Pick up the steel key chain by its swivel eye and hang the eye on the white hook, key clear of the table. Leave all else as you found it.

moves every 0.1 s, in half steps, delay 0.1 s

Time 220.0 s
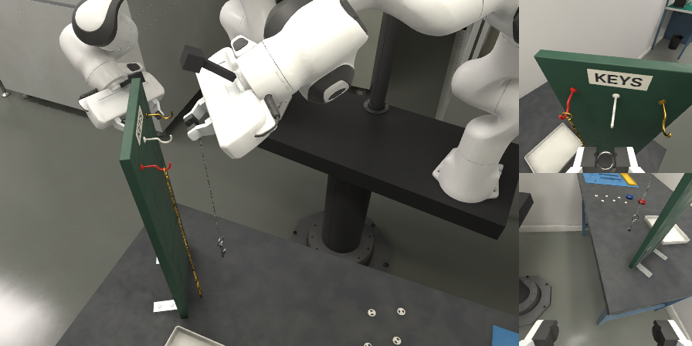C547 R427667452562553442441484421080e477582547 L469607377415547476473500596015e612591440

L476502499
L476500497
L480502500
L482506500
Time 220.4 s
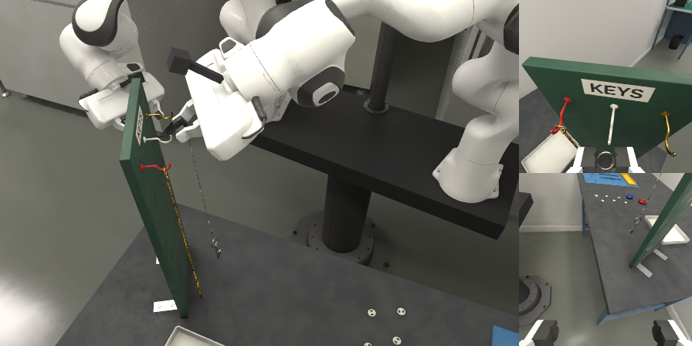C547 R427667452562553442441484421080e477582547 L465607376415547476473500596015e608593438

L488508499500500502500
L492508499500500504500
L494508501499500510500
L494510501498500516500
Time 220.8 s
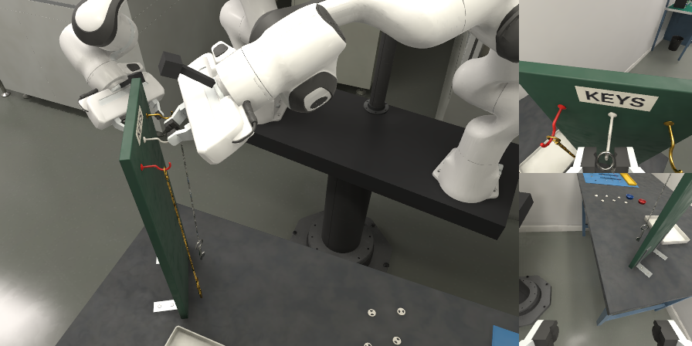C547 R427667452562553442441484421080e477582547 L462609376415546476473500596015e606595437

L496510500497500524500
L496508500497500530500
L496510500496500534500
L496506498498500534500
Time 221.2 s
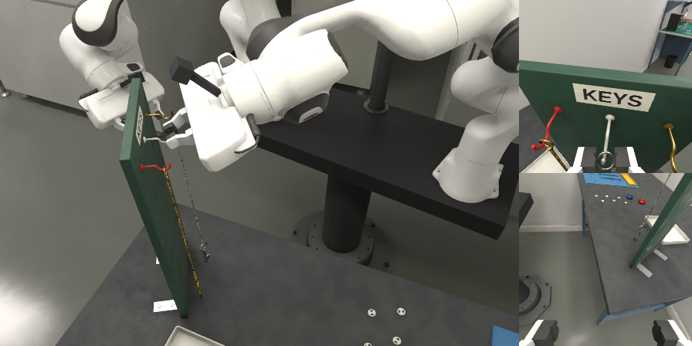C547 R427667452562553442441484421080e477582547 L461610377409533475473498596015e606597432

L499500494498500534500
L498498496497502530500
L498498498497502524500
L500498498498502516500
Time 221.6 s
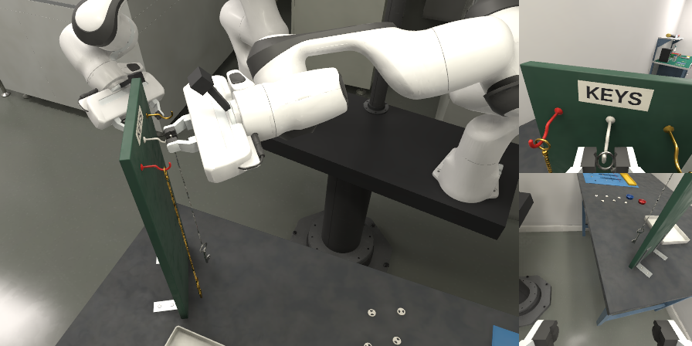C547 R427667452562553442441484421080e477582547 L460612376404508474474494596015e607607416

Le498524478
L498502500500500502500
R500500500 L498502502
hold
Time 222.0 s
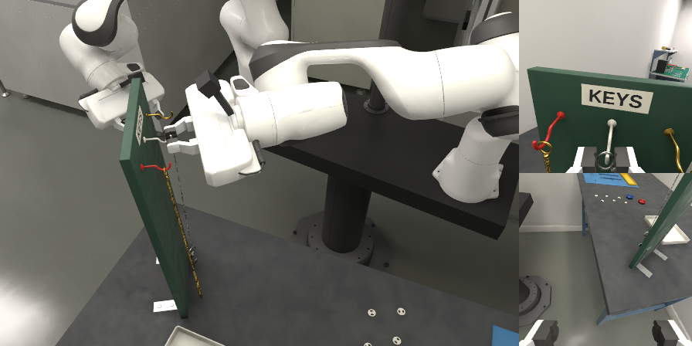C547 R427667452562553442441484421080e477582547 L460611376403501475475493597015e606613411

hold
hold
hold
hold
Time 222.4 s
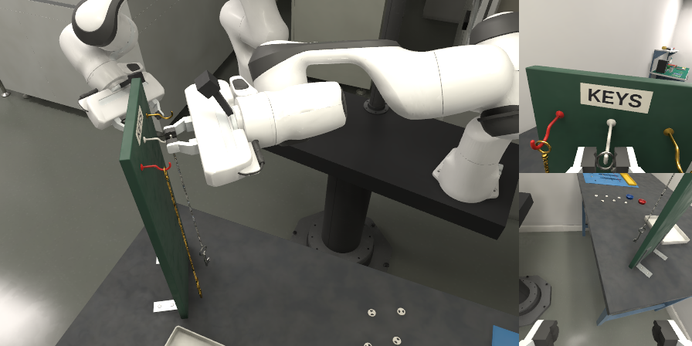C547 R427667452562553442441484421080e477582547 L460612376403501475475493596015e606613411

hold
hold
hold
hold
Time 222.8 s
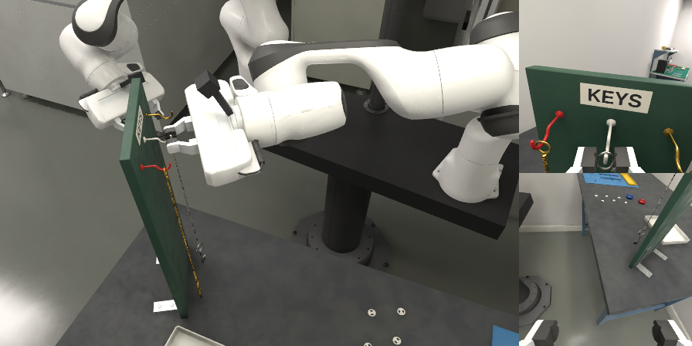C547 R427667452562553442441484421080e477582547 L460612376403501475475493596015e606613411

hold
hold
hold
hold
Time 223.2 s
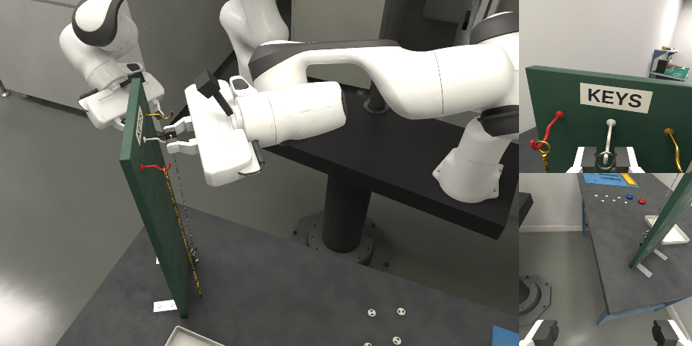C547 R427667452562553442441484421080e477582547 L460612376403501475475493596015e606613411

hold
hold
hold
hold
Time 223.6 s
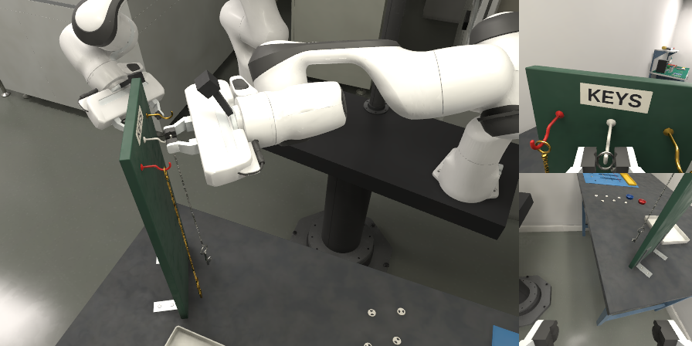C547 R427667452562553442441484421080e477582547 L460612376403501475475493596015e606613411

hold
hold
hold
hold
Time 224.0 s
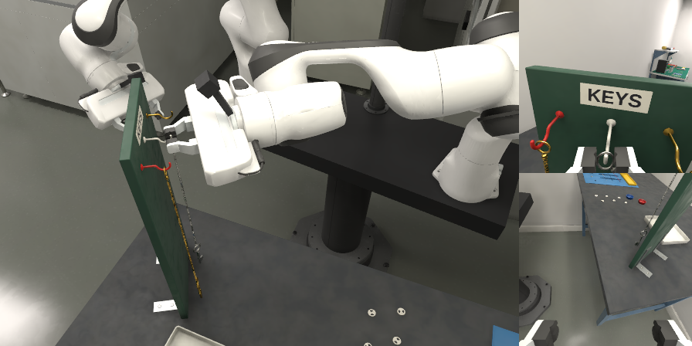C547 R427667452562553442441484421080e477582547 L460612376403501475475493596015e606613411

hold
hold
hold
hold
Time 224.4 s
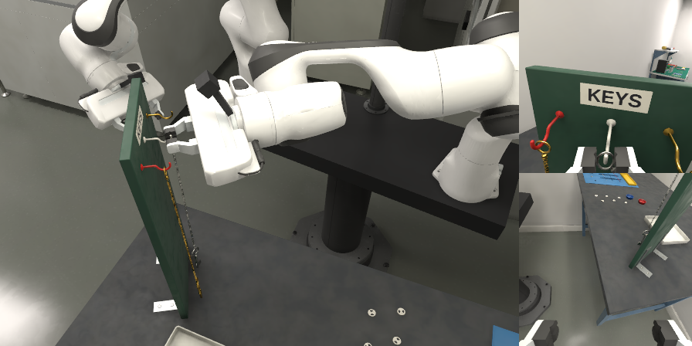C547 R427667452562553442441484421080e477582547 L460612376403501475475493596015e606613411

hold
hold
hold
hold
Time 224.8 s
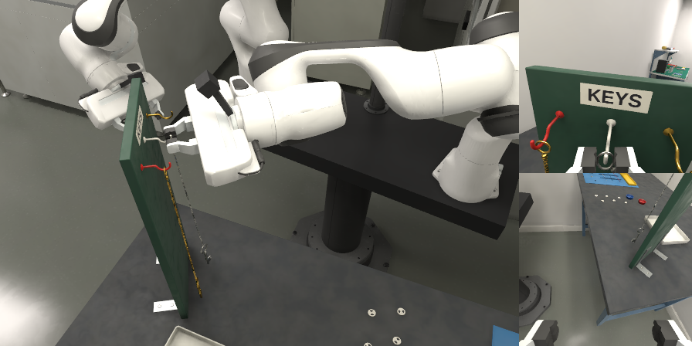C547 R427667452562553442441484421080e477582547 L460612376403501475475493596015e606613411

hold
hold
hold
hold
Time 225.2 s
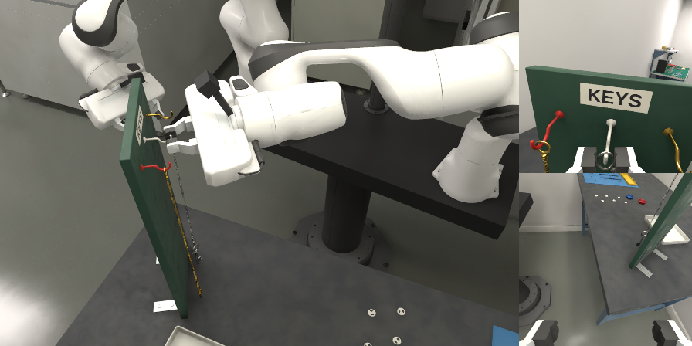C547 R427667452562553442441484421080e477582547 L460612376403501475475493596015e606613411

hold
hold
hold
hold
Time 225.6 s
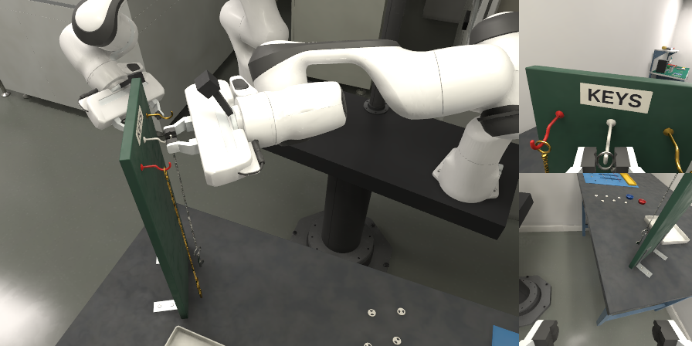C547 R427667452562553442441484421080e477582547 L460612376403501475475493596015e606613411

hold
L500500500500500500516
hold
hold
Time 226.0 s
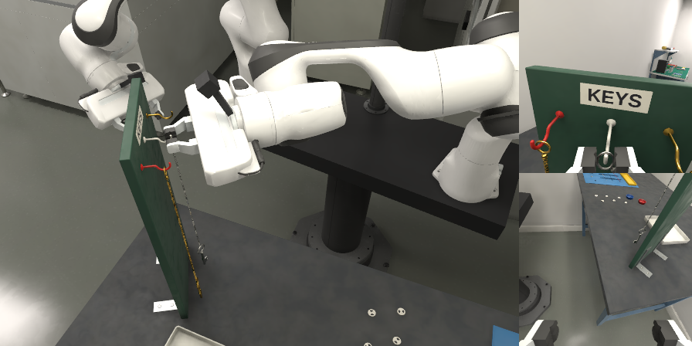C547 R427667452562553442441484421080e477582547 L460612376403501475475493596015e606613411

hold
hold
hold
hold
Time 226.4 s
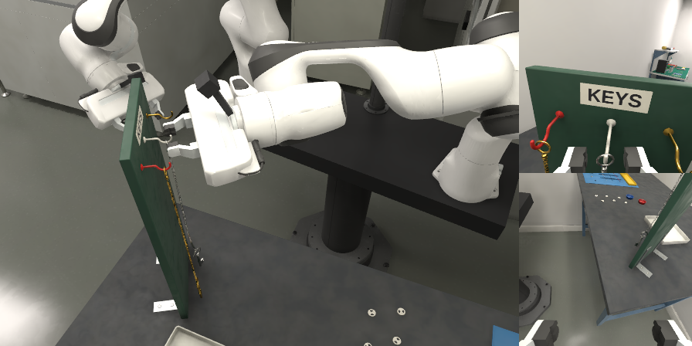C547 R427667452562553442441484421080e477582547 L460612376403501475475493596031e606613411

L506500501
L518498504
L535496508
L553494514
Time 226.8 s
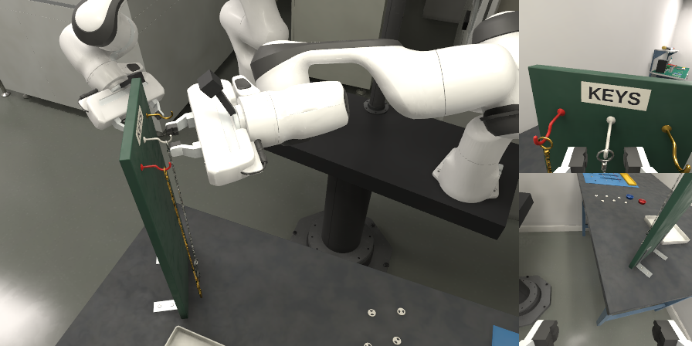C547 R427667452562553443441484421080e477582547 L462612377403501475475493596031e608612411

L563492515
L567492516500500500540
L555494514500502500540
L535496510500502500540
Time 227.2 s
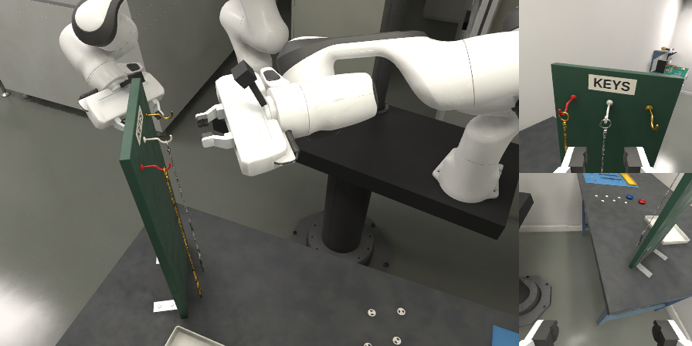C547 R427667452562553443441484421080e477582547 L475610380403501474474492596031e620605410

L518498504500500500540
L506498503500500500528
R500500500
hold
